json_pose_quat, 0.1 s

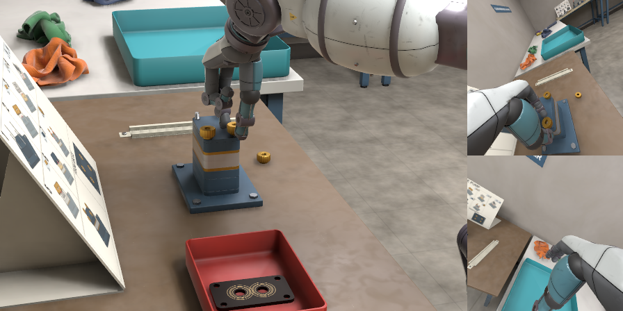R 545 -429 445, 0 0 -100, 100 0 0, 119, tips 21 -14 152, 30 130 154, 6 130 155. L 683 200 135, -1 1 -100, -42 91 1, 16, tips 21 -32 153, 23 -83 155, 9 -54 92. Camera 837 1342 585, -12 -91 -40, -99 13 1
{"right": {"position": [0.545, -0.429, 0.445], "rotation": [0.001, 0.707, 0.707, 0.002], "gripper": 0.119, "thumb": [0.021, -0.014, 0.152], "index": [0.030, 0.130, 0.154], "middle": [0.006, 0.130, 0.155]}, "left": {"position": [0.683, 0.200, 0.135], "rotation": [0.003, 0.214, -0.977, -0.006], "gripper": 0.016, "thumb": [0.021, -0.032, 0.153], "index": [0.023, -0.083, 0.155], "middle": [0.009, -0.054, 0.092]}}

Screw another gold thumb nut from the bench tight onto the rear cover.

{"right": {"position": [0.545, -0.429, 0.444], "rotation": [0.001, 0.707, 0.707, 0.001]}, "left": {"rotation": [-0.002, 0.369, -0.930, -0.004], "gripper": 0.010, "thumb": [0.021, -0.037, 0.153], "index": [0.023, -0.079, 0.155], "middle": [0.008, -0.054, 0.093]}}
